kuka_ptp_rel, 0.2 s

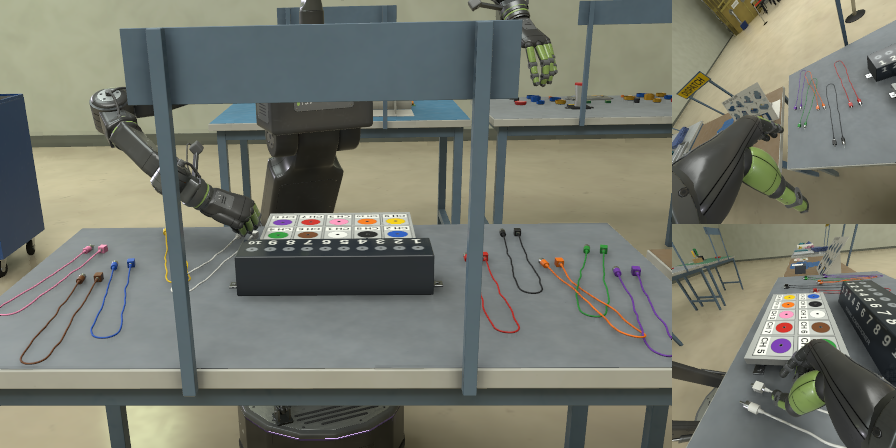R joints 41 75 -65 97 -47 66 137, 317 -275 49, -54 37 -76, 56 83 0, 11, tips 15 28 124, 15 65 125, 6 43 75, -10 40 66, -21 39 60. L joints 101 83 -65 115 87 -90 31, 407 383 344, 0 0 -100, -100 0 0, 96, tips 15 12 123, 21 -106 124, 4 -106 125, -13 -107 122, -28 -104 102. Torso joints 457. Base. Camera 1785 -620 530, -89 34 -31, 36 93 -2

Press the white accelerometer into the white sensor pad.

R: PTP_REL {A1 -0.06, A2 0.28, A3 0.03, A4 0.26, A5 0.11, A6 -0.03, A7 -0.03}
L: PTP_REL {A1 0.15, A2 -0.01, A3 0.08, A4 0.06, A5 0.11, A6 -0.20, A7 0.07}
